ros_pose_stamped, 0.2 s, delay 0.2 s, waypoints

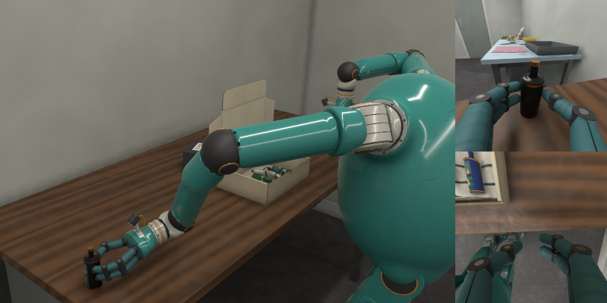R 277 -278 154, 0 0 -100, -2 -100 0, 26, tips 0 -22 145, 12 21 146, -12 21 146. L 473 649 51, 30 93 -23, 95 -32 -1, 32, tips 0 25 146, 12 -24 147, -12 -24 147. Base. Camera -263 1205 704, 52 -76 -38, -82 -58 3
right_pose: {position: {x: 0.2765, y: -0.2784, z: 0.1541}, orientation: {x: 1.000, y: -0.012, z: 0.001, w: 0.002}}
right_gripper: {position: 0.0263}
right_thumb: {thumb_x: 0.0000, thumb_y: -0.0224, thumb_z: 0.1451}
right_index: {index_x: 0.0115, index_y: 0.0209, index_z: 0.1463}
right_middle: {middle_x: -0.0115, middle_y: 0.0211, middle_z: 0.1464}
left_pose: {position: {x: 0.4731, y: 0.6489, z: 0.0510}, orientation: {x: -0.638, y: -0.454, z: -0.501, w: 0.368}}
left_gripper: {position: 0.0325}
left_thumb: {thumb_x: 0.0000, thumb_y: 0.0255, thumb_z: 0.1462}
left_index: {index_x: 0.0115, index_y: -0.0239, index_z: 0.1475}
left_middle: {middle_x: -0.0115, middle_y: -0.0243, middle_z: 0.1469}
base: {forward: 0.0000, left: 0.0000, turn_left: 0.000}

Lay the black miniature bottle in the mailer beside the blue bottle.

right_pose: {position: {x: 0.2772, y: -0.2775, z: 0.1541}, orientation: {x: 1.000, y: -0.016, z: 0.002, w: 0.001}}
right_gripper: {position: 0.0269}
right_thumb: {thumb_x: 0.0000, thumb_y: -0.0221, thumb_z: 0.1454}
right_index: {index_x: 0.0115, index_y: 0.0211, index_z: 0.1467}
right_middle: {middle_x: -0.0115, middle_y: 0.0212, middle_z: 0.1468}
left_pose: {position: {x: 0.4730, y: 0.6488, z: 0.0512}, orientation: {x: -0.635, y: -0.455, z: -0.504, w: 0.368}}
left_gripper: {position: 0.0158}
left_thumb: {thumb_x: 0.0000, thumb_y: 0.0095, thumb_z: 0.1396}
left_index: {index_x: 0.0115, index_y: -0.0109, index_z: 0.1424}
left_middle: {middle_x: -0.0115, middle_y: -0.0124, middle_z: 0.1429}
base: {forward: 0.0000, left: -0.0001, turn_left: 0.000}
